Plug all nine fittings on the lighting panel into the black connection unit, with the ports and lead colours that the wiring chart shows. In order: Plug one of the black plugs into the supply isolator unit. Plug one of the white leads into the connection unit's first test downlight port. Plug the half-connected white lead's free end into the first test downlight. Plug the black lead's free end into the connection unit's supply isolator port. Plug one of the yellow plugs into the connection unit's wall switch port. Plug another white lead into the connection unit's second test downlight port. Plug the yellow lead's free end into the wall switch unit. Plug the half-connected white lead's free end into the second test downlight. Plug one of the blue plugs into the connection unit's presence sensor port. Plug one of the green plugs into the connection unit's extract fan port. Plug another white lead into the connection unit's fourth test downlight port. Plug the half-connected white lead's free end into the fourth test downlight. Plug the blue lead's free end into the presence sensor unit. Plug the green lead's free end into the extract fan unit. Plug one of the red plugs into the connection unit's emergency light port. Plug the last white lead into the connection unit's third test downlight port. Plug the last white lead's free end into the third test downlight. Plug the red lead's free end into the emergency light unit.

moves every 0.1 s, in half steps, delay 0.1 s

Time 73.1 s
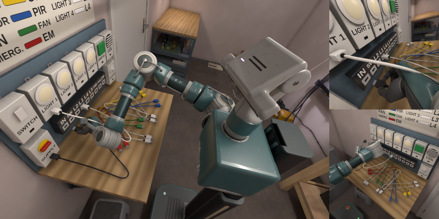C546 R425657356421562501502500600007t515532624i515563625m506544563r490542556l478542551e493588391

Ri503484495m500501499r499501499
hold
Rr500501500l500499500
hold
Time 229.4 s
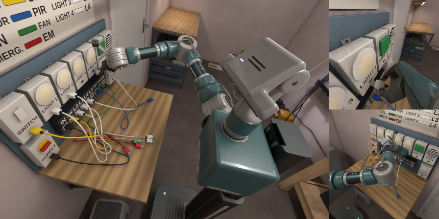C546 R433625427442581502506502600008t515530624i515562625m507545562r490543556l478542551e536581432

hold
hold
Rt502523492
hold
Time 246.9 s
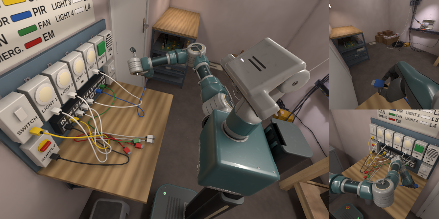C546 R484649469468578553584498554008t515532624i516563625m506545563r490542556l478542551e558594440

R470524504502436501500e563540510
R463528506501438503500
R448540508501440503500
R431554514501442503500
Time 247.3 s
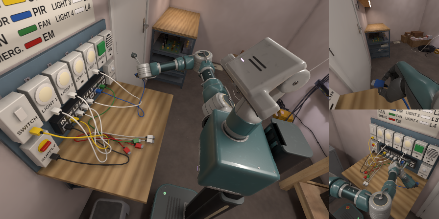C546 R476654470447578534553499585008t515532624i516563625m506545563r490542556l478542551e567600442

R416568518501452503500
R409570519501464503500
R410558516499478502500
R417540514499486502500
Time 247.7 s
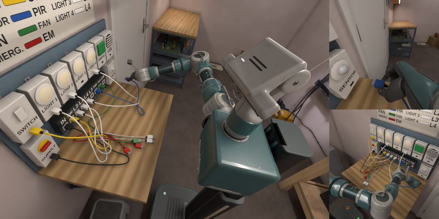C546 R458668473439577517524498597008t515532624i516563625m506545563r490542556l478542551e556600441

R439520510
R460506507
R481498503
hold
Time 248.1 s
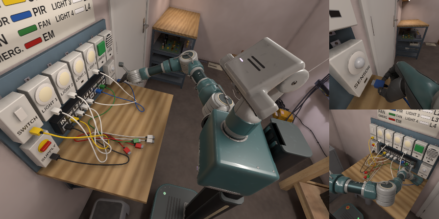C546 R446672475438577514520499598008t515532624i516563625m506545563r490542556l478542551e546601439

hold
hold
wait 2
R496498498t504534484i506467483r500501499
R492498499500498500500t504531486i506469485
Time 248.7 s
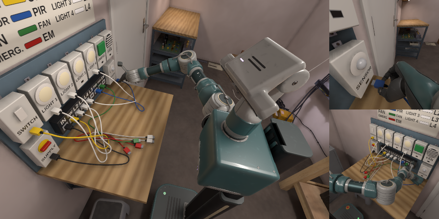C546 R446672476437577514520499598008t515531624i516563625m506545563r490542556l478542551e546601438

R487498499t503529488i505471487
R489498500t503528489i505473488
R494498499t503527489i505474489
Rt503526490
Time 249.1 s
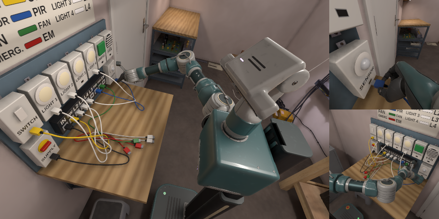C546 R443672476437577513519499598008t515531624i515563625m506545563r490543556l478542551e543601438

Ri505475490
Rt502525490
Ri505476490
hold
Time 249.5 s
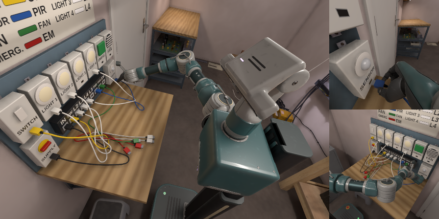C546 R443672476437577513519499598008t516531624i519563626m506545563r490543556l478542551e543601438

hold
R503498499t506523492i493477490
Rt511522492i490478490
Rt508520493i488484493
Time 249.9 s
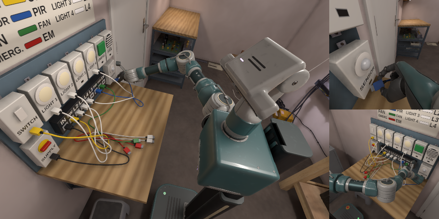C546 R443672476437577513519499598002t509535623i531558625m506545563r490543556l478542551e543601438

hold
Ri496477490
Rt508520493i500477491
Rt507518494i500480492
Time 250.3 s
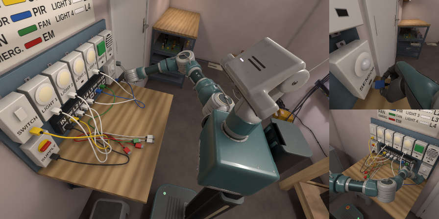C546 R443672476437577513519499598007t510532624i519563626m506545563r490543556l478542551e543601438

Rt506516495i500482494
Rt505516495i500483494
Rt503515495i502484495
Rt501515496i501485495
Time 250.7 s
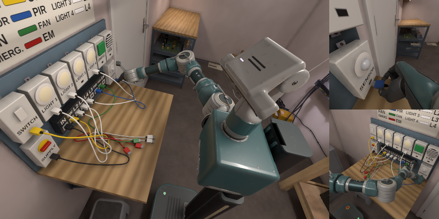C546 R443672476437577513519499598008t513531624i516563625m506545563r490543556l478542551e543601438

Rt500514496
Ri502486496
Rt501514496
hold
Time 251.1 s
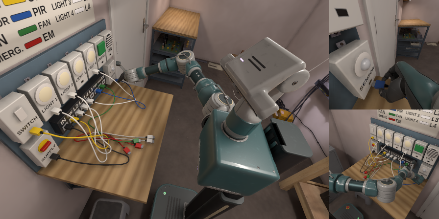C546 R443672476437577513519499598009t512531624i516563626m506545563r490543556l478542551e543601438

Rt501513496
Rt500513496
hold
hold
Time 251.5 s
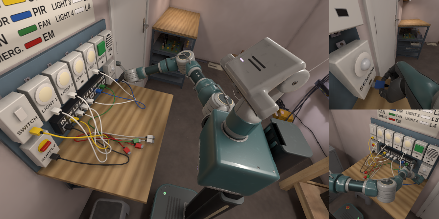C546 R443672476437577513519499598009t510531624i516563626m506545563r490543556l478542551e543601438

hold
R502498496499502502500
R502498496498504504500t502515496i502486495
R502498496497506503500
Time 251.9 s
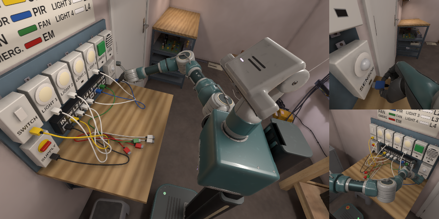C546 R443672476437576514521500598008t509531624i516563626m506545563r490543556l478542551e543601438

R501496498496506505500
R501496498496506505500
R503498497496508505500
R502498496496508505500
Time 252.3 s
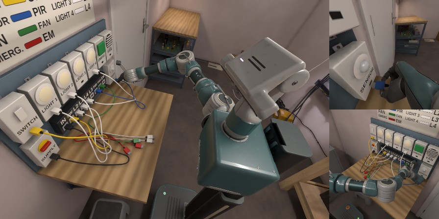C546 R443672476435575514524503597008t509530624i517562625m506545563r490543556l478542551e543601438

R500498496496508505500
R501496498497506503500
R501496498497504503500
hold
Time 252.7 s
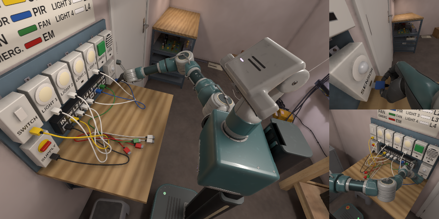C546 R442672476434573515530507595008t509530624i517562625m506545563r490543556l478542551e542602437

R503498497
hold
Rt502515496
hold
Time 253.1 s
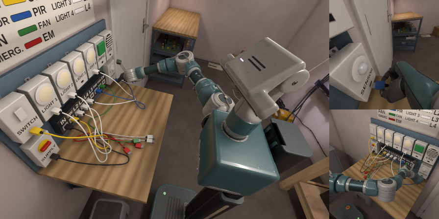C546 R443672476434573515530507595008t508531624i517562625m506545563r490543556l478542551e542602437

hold
hold
hold
hold
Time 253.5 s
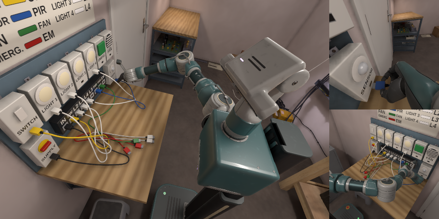C546 R443672476434573515530507595008t507531624i517562625m506545563r490543556l478542551e542602437

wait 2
R501498498500502500500
R501498498497504501500
R501498498495506502500
R503498499495506502500
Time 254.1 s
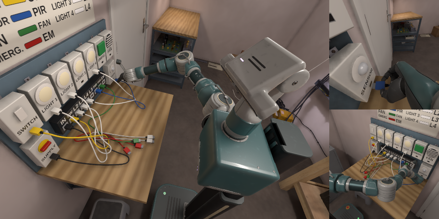C546 R442672476434573515531509595008t507531624i517562625m506545563r490543556l478542551e542602437

R503498499495506502500
R501498498495506502500
R501498498495506502500
R502498496495508502500
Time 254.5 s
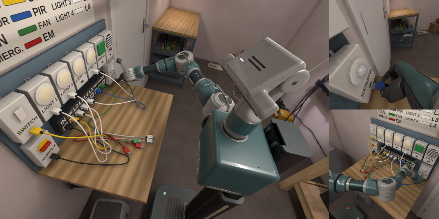C546 R442672477433573516536513593008t507531624i517562625m506545563r490543556l478542551e541602437

R502498496497508503500
R502498496497506503500t505515496i501487496
R501498498497504501500
R503498499497504501500
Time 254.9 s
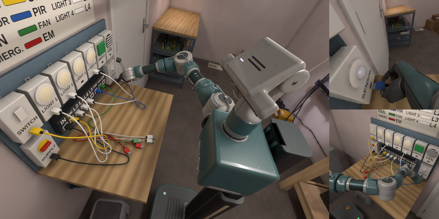C546 R442672476433572517540516590008t507531624i516562625m506545563r490543556l478542551e540602437

hold
hold
hold
hold
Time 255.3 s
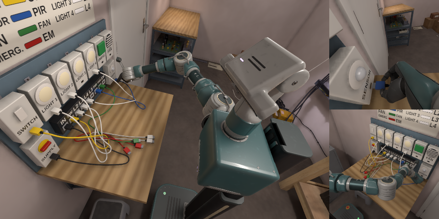C546 R442672477433572517541517590008t508531624i516562625m506545563r490543556l478542551e540602437

R501498498
R496496498497500501500
R494496498497500503500
R494496498
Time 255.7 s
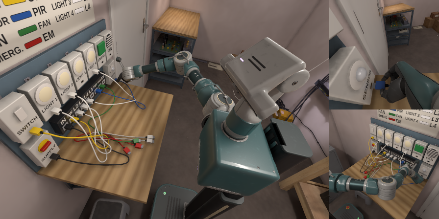C546 R441672477432572516541519589008t508531624i516562625m506545563r490543556l478542551e540602436

R494498498
R492498499
R491498500
R494496499
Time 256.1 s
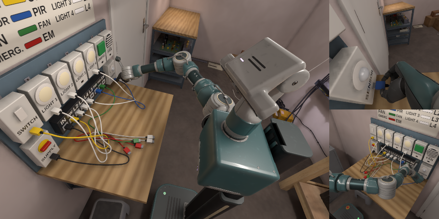C546 R440672477432572516541519589008t507531624i516562625m506545563r490543556l478542551e539602436

R494496498
hold
hold
hold
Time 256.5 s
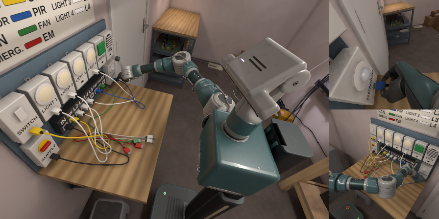C546 R440672477432572516541519589008t506531623i516562625m506545563r490543556l478542551e538602436

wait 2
Rt506519494i503483494r500500501
R493496497t508530488i505472488m500500501
R489496495t509536484i506466483
R486496492i506465482
